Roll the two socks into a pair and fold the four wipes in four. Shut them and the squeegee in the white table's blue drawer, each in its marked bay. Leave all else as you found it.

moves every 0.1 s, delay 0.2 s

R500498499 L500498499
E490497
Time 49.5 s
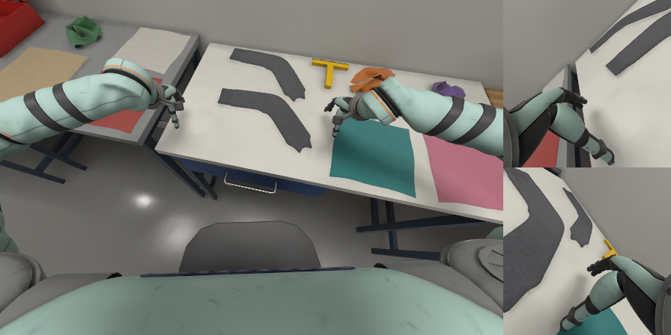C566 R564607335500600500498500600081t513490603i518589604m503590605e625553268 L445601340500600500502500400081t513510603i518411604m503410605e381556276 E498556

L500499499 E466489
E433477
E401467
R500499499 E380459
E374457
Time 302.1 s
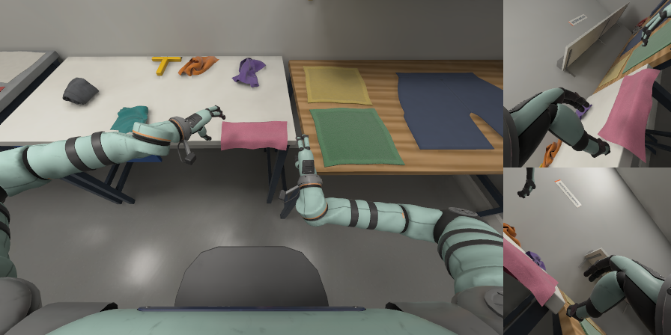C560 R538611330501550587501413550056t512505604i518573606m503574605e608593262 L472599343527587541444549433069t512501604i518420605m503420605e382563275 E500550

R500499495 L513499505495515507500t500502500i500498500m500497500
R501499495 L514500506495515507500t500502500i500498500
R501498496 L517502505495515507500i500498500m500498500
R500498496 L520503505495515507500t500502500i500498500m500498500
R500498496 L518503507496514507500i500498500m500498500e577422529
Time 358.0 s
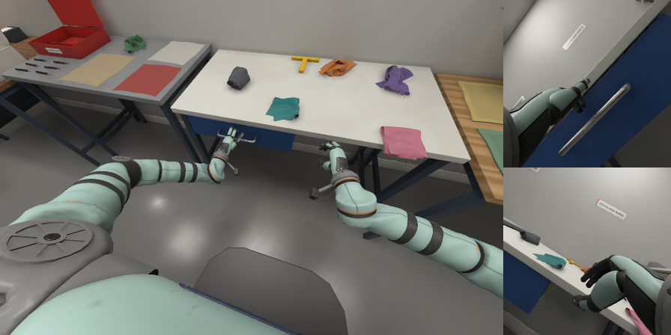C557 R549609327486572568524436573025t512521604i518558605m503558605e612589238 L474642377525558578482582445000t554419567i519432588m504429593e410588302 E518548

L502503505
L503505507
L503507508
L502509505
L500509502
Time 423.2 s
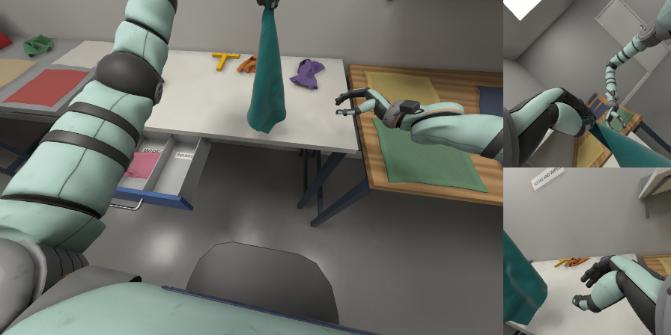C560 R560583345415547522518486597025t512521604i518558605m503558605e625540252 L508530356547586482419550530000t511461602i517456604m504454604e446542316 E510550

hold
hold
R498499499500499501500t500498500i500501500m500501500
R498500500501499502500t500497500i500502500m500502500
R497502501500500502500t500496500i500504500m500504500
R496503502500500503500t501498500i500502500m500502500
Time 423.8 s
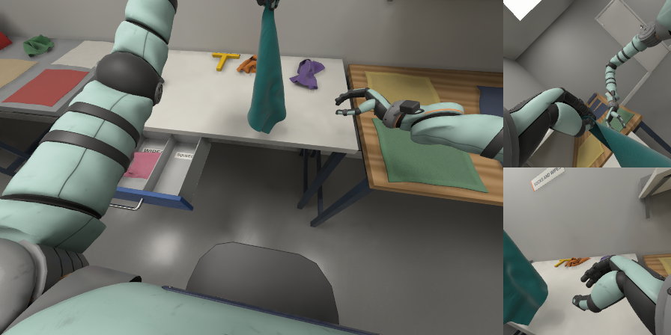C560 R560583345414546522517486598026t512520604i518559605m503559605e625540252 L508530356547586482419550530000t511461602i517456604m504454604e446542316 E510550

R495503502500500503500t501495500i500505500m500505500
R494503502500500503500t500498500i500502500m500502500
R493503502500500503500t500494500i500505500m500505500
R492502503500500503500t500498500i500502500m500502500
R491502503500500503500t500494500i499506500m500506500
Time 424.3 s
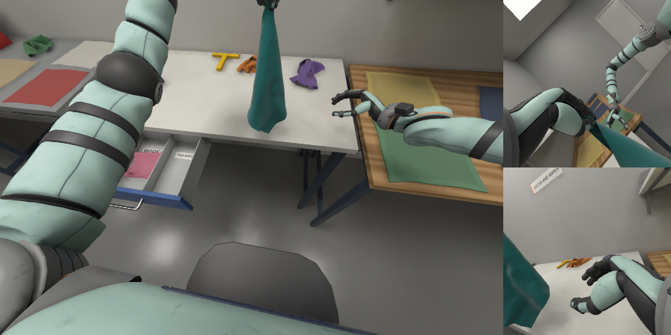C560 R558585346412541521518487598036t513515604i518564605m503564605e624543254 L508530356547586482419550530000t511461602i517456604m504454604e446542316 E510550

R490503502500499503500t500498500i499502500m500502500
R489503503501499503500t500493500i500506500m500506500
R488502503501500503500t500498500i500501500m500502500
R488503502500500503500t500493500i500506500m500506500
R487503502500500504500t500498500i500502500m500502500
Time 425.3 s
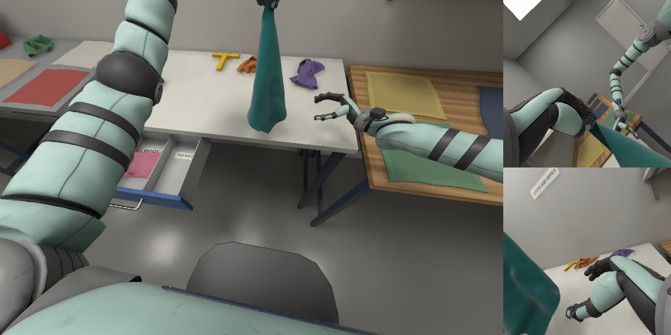C560 R547589351407530520518489598061t512503605i518576606m504576605e620555260 L508530356547586483419550530000t511461602i517456604m504454604e446542316 E510550

R482503502500499503500t500497500m500504500
R480504503500500503500t500494500i500506500m500506500
R478504503500500503500t500497500i500503500
R477502503500500503500t500496499i500504499m500505499
R478501503500500503500
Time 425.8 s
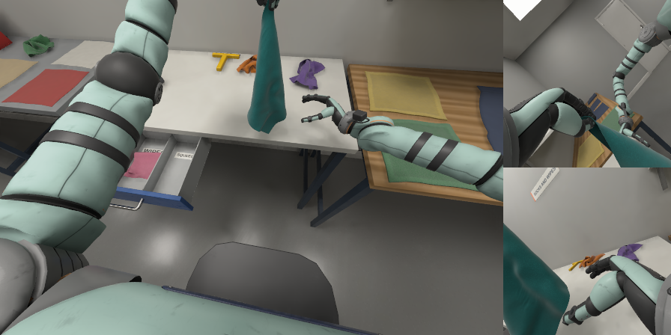C560 R538592353405524519517491598075t512495605i518584606m504583606e615564264 L508530356547586483419550530000t511461602i517456604m504454604e446542316 E510550

R478500502m500502500
R477499502
R478499502
R480499501
R484499501
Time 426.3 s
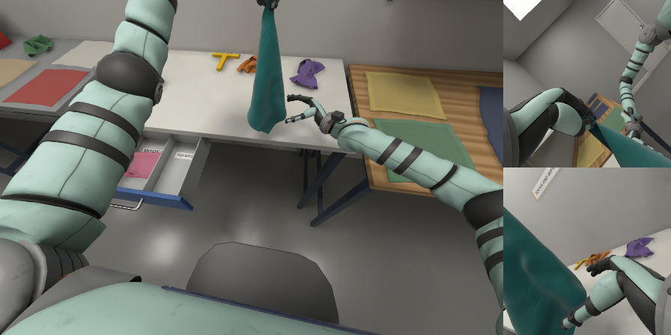C560 R526593355404521518517492598081t512492604i518588605m503588605e607578266 L508530356547586482419550530000t511461602i517456604m504454604e446542316 E510550

R488498500
R494498499
hold
R499498498
hold
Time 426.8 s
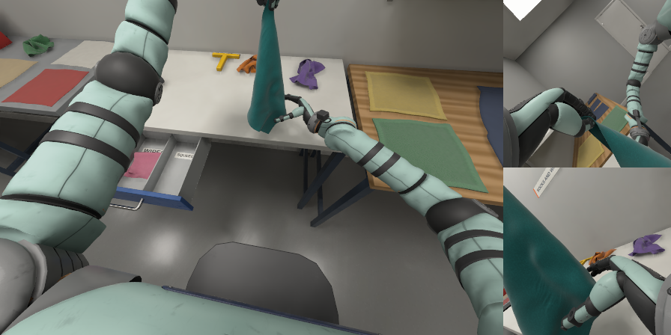C560 R519593357404521519517491598081t512491604i518588605m503588605e599587266 L508530356547586482419550530000t511461602i517456604m504454604e446542316 E510550

Rt501501501i500498501m500498500
hold
Rt500504501i500496501m500498500
Rt500504501i500498500m500499500
Rt500510502i500495501m500498500
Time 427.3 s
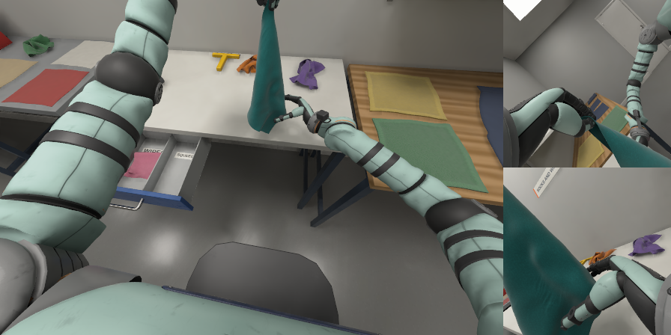C560 R519593357404521519517491598081t513492604i518587605m503586605e599587266 L508530356547586482419550530000t511461602i517456604m504454604e446542316 E510550

Rt500502500i499500500m500499500
Rt500506501i500496501m500497500
R498498499t500497499i500500499
Rt499500500i500499500m500499500
Rt500508500i500496500m500497500
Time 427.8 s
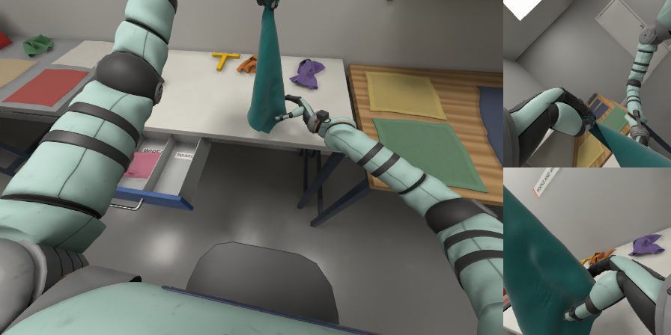C560 R519593357404521519517491598070t513500606i517581606m504584605e599587266 L508530356547586482419550530000t511461602i517456604m504454604e446542316 E510550

Rt500499500i501500500m500499500
Rt500505500i500496500m500497500
Rt500496499i500501499
Rt500498500i500501500m500499500
Rt500506500i500496500m500496500
Rt500498500i500499500m500499500
Rt500505500i500496500m500498500
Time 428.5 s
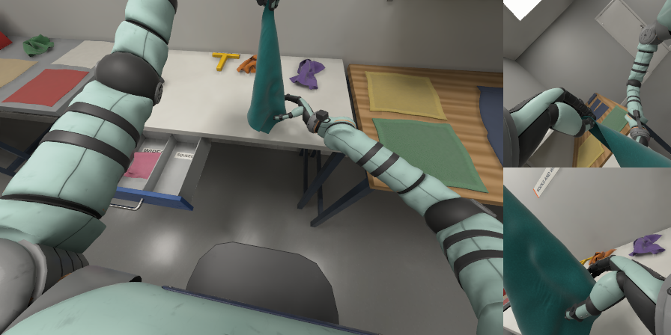C560 R519593357404521519517491598067t512501605i518579606m504580605e599588266 L508530356547586482419550530000t511461602i517456604m504454604e446542316 E510550

Rt500496499i500502500m500501500
Rt500499500i500499500m500498500
Rt500507500i500494500m500496500
Rt500499499i500500499m500498500
Rt500500499i500501500m500499500
Ri500499500m500498500
R498498498t501506500i500493500m500495500
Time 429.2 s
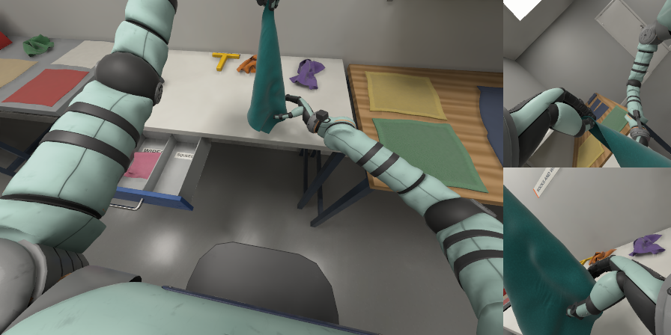C560 R519593357404521519517491598056t513506605i518573606m504575605e599588266 L508530356547586482419550530000t511461602i517456604m504454604e446542316 E510550

Rt501500500i500501500m500499500
Rt500508500i500497500m500497500
Rt500499500i500502500m500501500
Rt500499500i500501500m500499500
Rt500505500i500497500m500497500
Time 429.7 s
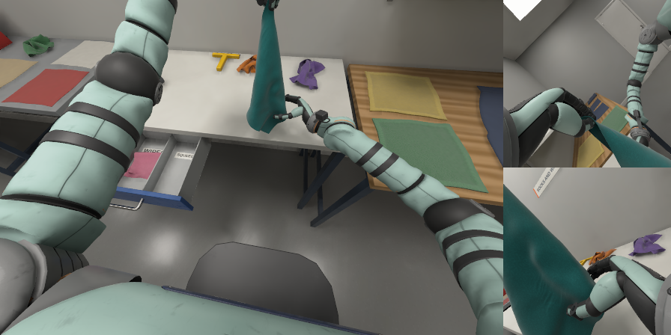C560 R518593357404521519517491598054t513506605i518573606m504573605e599588266 L508530356547586482419550530000t511461602i517456604m504454604e446542316 E510550

Rt500501500i500499500m500498500
Rt500504500i500498500
Rt500511498i500493499m500495499
Rt500514498i500491499
Rt501517497i500488499m500492499
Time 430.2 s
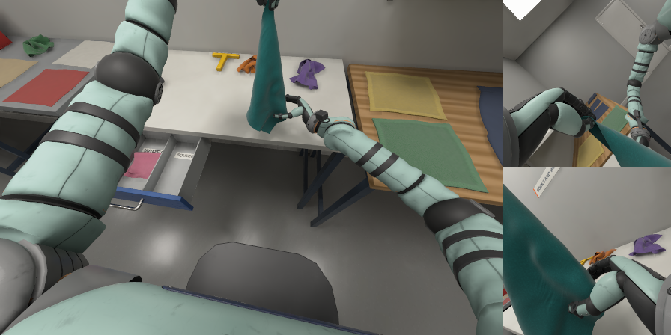C560 R518593357404521519517491598049t513509605i518571606m504570605e599588266 L508530356547586482419550530000t511461602i517456604m504454604e446542316 E510550

Rt501509498m500493499
Rt500504500i500496500m500495500
R498498498t499495501i500502500m500500501
Rt499489502i500506500m500504501
Rt499488502i500507501
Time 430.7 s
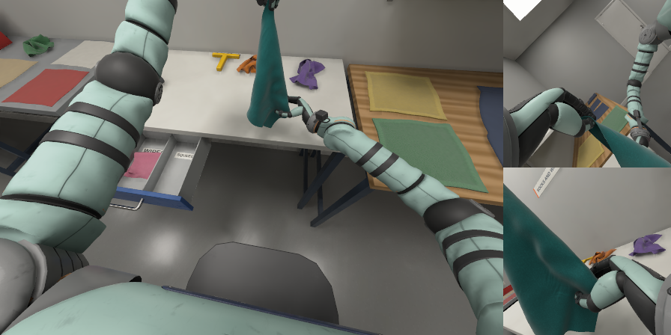C560 R518593357404521519517491598020t514526602i518558605m504561604e599588266 L508530356547586482419550530000t511461602i517456604m504454604e446542316 E510550

hold
hold
hold
hold
R499498499t501504499i500498499
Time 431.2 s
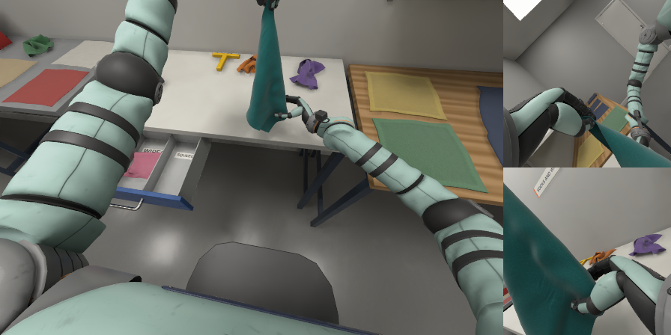C560 R518593357404521519517491598038t512514605i518565606m504565605e598588266 L508530356547586482419550530000t511461602i517456604m504454604e446542316 E510550

Rt501510499i500494499m500498500
Rt501516497i500491498m500496499
Rt501517496i500489498m500494499
Rt501515496i500490498m500493499
Rt501508498
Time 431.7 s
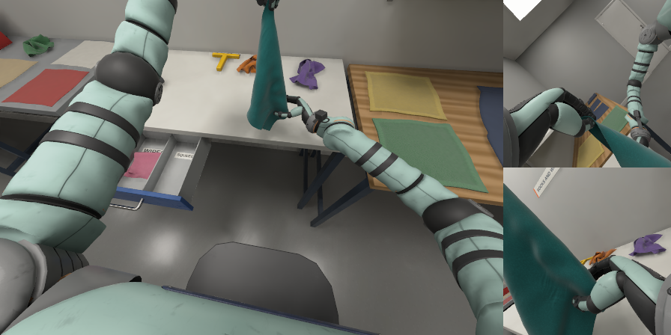C560 R518593357404521519517491598027t513522604i518560605m504563605e598588266 L508530356547586482419550530000t511461602i517456604m504454604e446542316 E510550

Rt500506498i500495499m500495499
R498498498t500503500
Rt500504499i500496499m500496499
Rt500505499i500496500m500496500
Ri499495499
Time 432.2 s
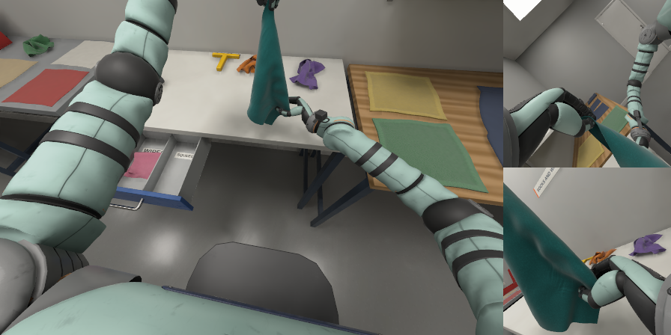C560 R518593357404521519517491598003t514537600i518549602m504555603e598588266 L508530356547586482419550530000t511461602i517456604m504454604e446542316 E510550

Rt500506498i499494499m500497500
Rt501507498i499493498m500497500
Ri500492498
R498498499t501509497m500497499
Ri500491497m500497499
Rt501510496m500496499
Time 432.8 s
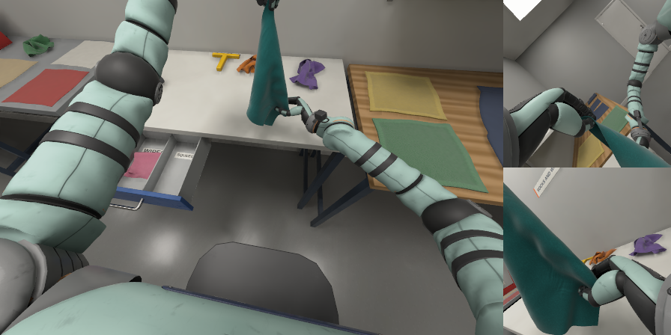C560 R518593357404521519517491598000t514537601i517549604m504550604e598588266 L508530356547586482419550530000t511461602i517456604m504454604e446542316 E510550

R499498498i499490496
hold
hold
hold
hold
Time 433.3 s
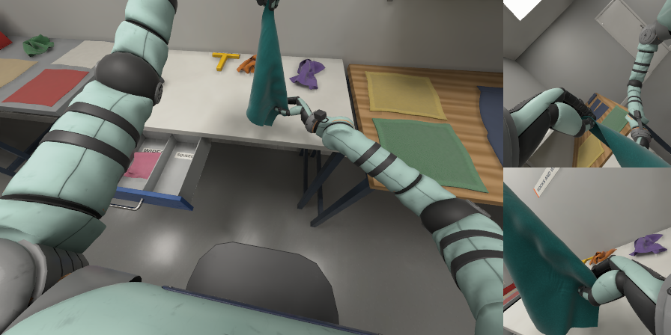C560 R517593357404521519517491598000t514537602i517549604m504549604e598589266 L508530356547586482419550530000t511461602i517456604m504454604e446542316 E510550

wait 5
R500498498
hold
hold
hold
R505495495500501496500 L496499498500497500500
R511491492500501492500 L492500499500494500500
R516488490500501488500 L487501499500492500500
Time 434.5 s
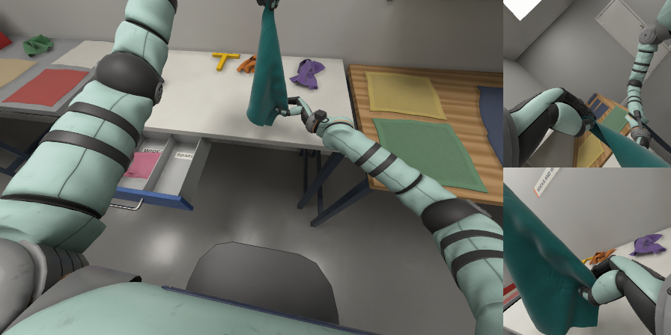C560 R518593357404522519517491598000t513537602i517549604m504549604e598588266 L508530356547586483419550530000t511461602i517456604m504454604e446542316 E510550

R519486489501502485500e513493493 L485502499500491500500
R520484489501502484500e514490494 L484503499500490500500
R519482489500502484500e516483498 L485504499500490500500
R517481490500502484500 L485505499500489500500e486518497
R515481492500502483500 L485505499500488500500e486519496
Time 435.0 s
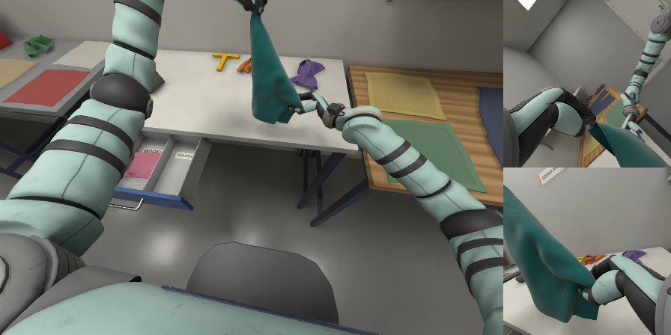C560 R528588352414545522518486597000t513537602i517549604m504549604e604587261 L500532356549587491415550515000t512461602i517456604m504454604e437551316 E510550

R514479493500503483500 L484506499500487500500
R514478494500503484500 L484508499500486500500
R512476494499503484500 L484509498500486500500
R510475494499503484500 L485510497500486500500
R509474495500503484500 L487511497500485500500
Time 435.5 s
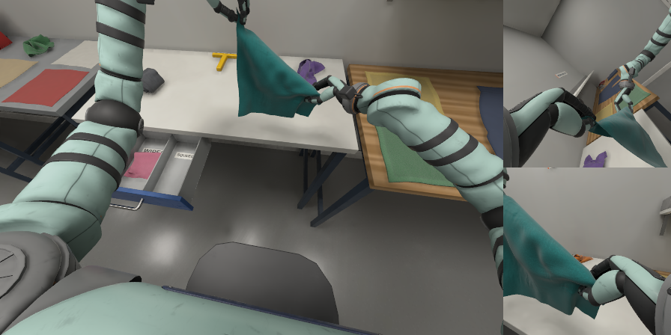C560 R538578348433570526518481596000t513537602i517549604m504549604e612574262 L492536357550586504414550494000t512461602i517456604m504454604e427561313 E510550

R508474495500503484500 L489512498500485500500
R506472495500503484500 L491513498500485500500
R504471495500503485500 L493515497500484500500e492521489
R504469495500504485500 L494517496500484501500e494522488
R503470495500504486500 L495518496500484501500
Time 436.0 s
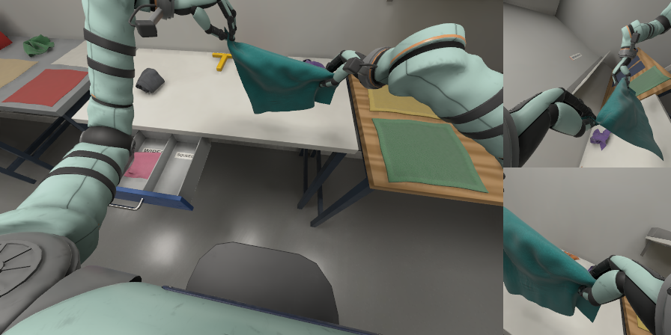C560 R543564346459586529517476595000t513537602i517549604m504549604e614557268 L486544357547586518419550469000t512461602i517456604m504454604e418572307 E510550

R501475496500503489500 L496514496500487500500
R500482497500502492500 L498510497500492500500
R500489498 L500504498500496500500
R500496499500500499500 L500500499
hold
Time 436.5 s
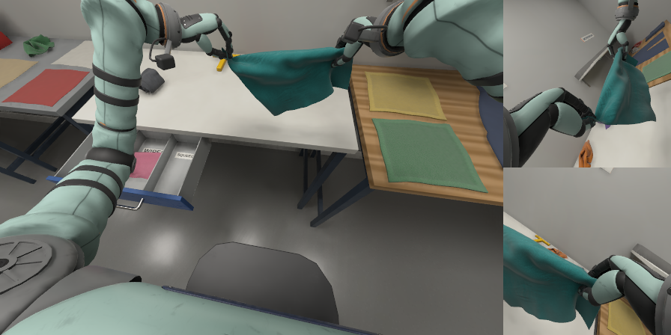C560 R545552345479593531517472595000t513537602i517549604m504549604e611543273 L484552356541587528429550451000t512461602i517456604m504454604e414581301 E510550

hold
hold
hold
hold
R501499499 L501498498
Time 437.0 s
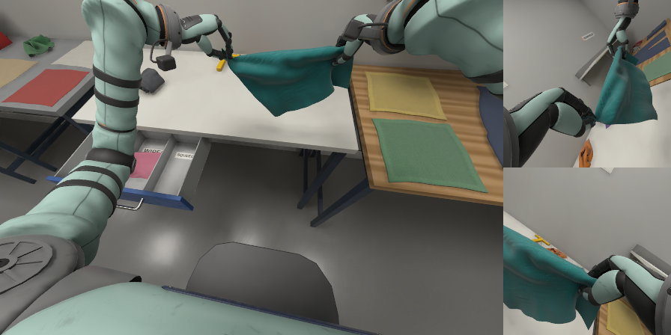C560 R545552345479593531517472595000t513537602i517549604m504549604e611543273 L484552356541587529429550451000t512461602i517456604m504454604e414581301 E510550

hold
hold
L500498499
hold
R499501495501500499500 L499501495500499500500
R498505489 L499505488500497500500
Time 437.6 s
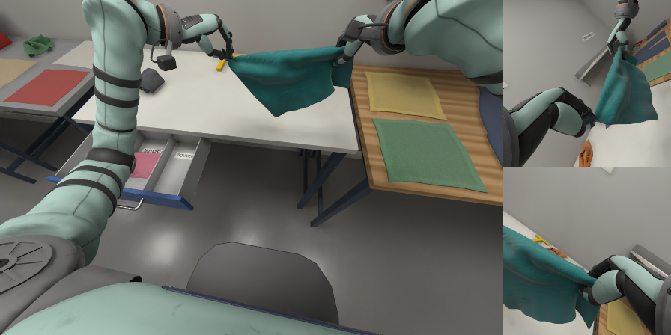C560 R545552345479593531517472595000t513537602i517549604m504549604e611543273 L484552356541587529429550451000t512461602i517456604m504454604e414581301 E510550

R497510483500501498500 L498509480500495500500
R496514479500501496500 L497514475500493500500
R496518480501501496500 L496519475500492500500e494521481
R496521485501501496500 L497521478500492500500e498523481
R497524491500500496500 L498524484500493500500e500523481
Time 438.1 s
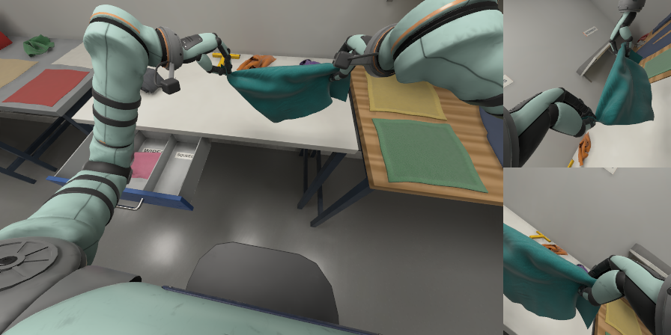C560 R543558338484593532517470594000t513537602i517549604m504549604e612544272 L483558347538586532434550445000t512461602i517456604m504454604e410586296 E510550

R499528496500498498500 L499527490e501523479
R500531500500496499500 L499530493499499500500e502523476
R500533502500495500500 L499533493e503524474
R500530502500495500500 L500531494
R500524503500495500500 L500525497
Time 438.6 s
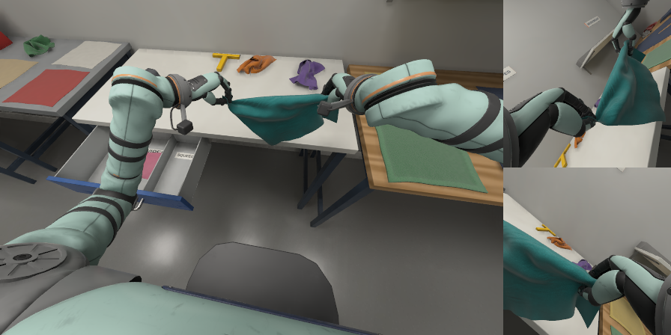C560 R543574335487594532512469594000t513537602i517549604m504549604e613552270 L481574341536586535439550439000t512461602i517456604m504455604e410599284 E510550

R500517510500495500500 L500517503
R501511519500495500500 L501511511
R502507527500495500500 L501507518
R503505533500495500500 L502505523
R503505533501495500500e491501509 L502506525
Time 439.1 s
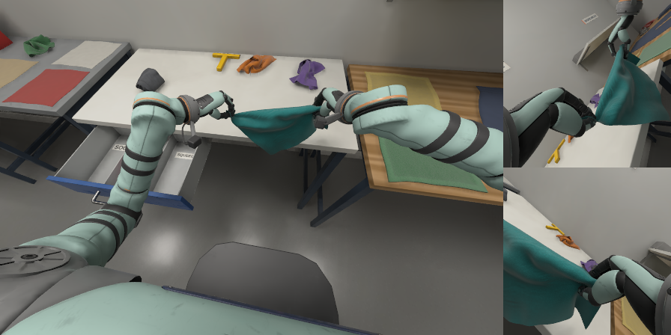C560 R543585342484594531503470595000t513537602i517549604m504549604e613560268 L482585344536587535438550439000t512461602i517456604m504455604e411606276 E510550

R503507530503495501500e491503508 L502508522501498500500
R502510527504496501500e490508507 L502510519501497500500
R501513525505497500500e489511506 L502513517501497499500
R501516524506497500500 L502516517502496499500
R501518524506498501500 L501518517502496499500
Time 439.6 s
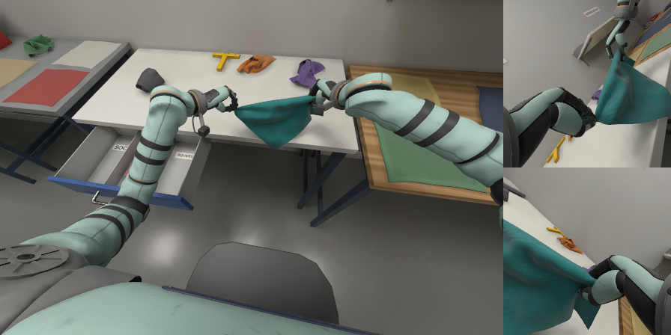C560 R544591360481593532495466594000t514537602i517549604m504549604e609562272 L483591356535586536440550438000t512461602i517456604m504455604e416606279 E510550

R501518523506498501500 L501518517502496499500e515507498
R502518523506497500500 L502518518502495499500
R502518523506497500500 L502518518502495499500
R502518522506498501500 L502518518503494498500
R502516518506499501500 L502516515503494498500
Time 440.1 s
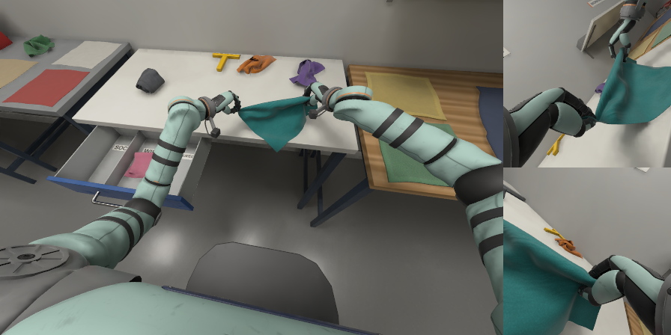C560 R545602373478589540490457590000t514537602i517549604m504549604e602569275 L484602367534585541446553435000t513461602i517456604m504455604e423609278 E510550

R501511513504499501500 L501511511502496499500
R501506508503499501500 L501506506501498499500
L500501501501499500500
L500499499
hold
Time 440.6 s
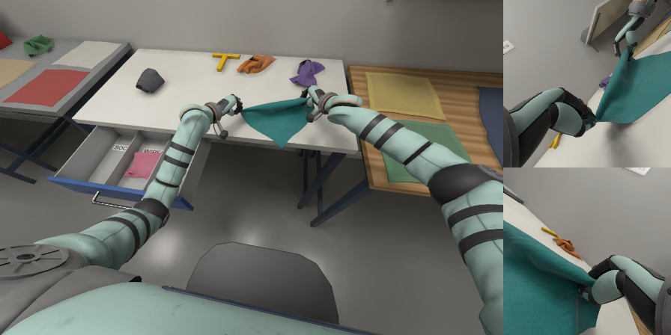C560 R546609382476585546488450586000t513537602i517549604m504549604e596574277 L485609374533582546452557433000t513461602i517456604m504455604e428611277 E510550

hold
hold
hold
L500498500
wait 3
R500500495 L500499496
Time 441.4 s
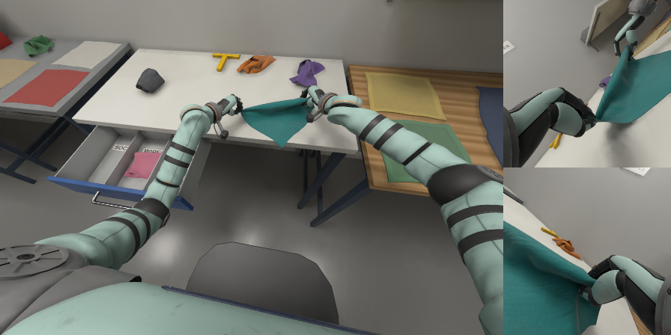C560 R546609382476585546488450586000t514537602i517549604m504549604e596574278 L485609374533582547452557433000t513461602i517456604m504455604e428611277 E510550

R500502492 L499501493
R499503491 L500503492
R499502491 L500503492
R500501494
hold
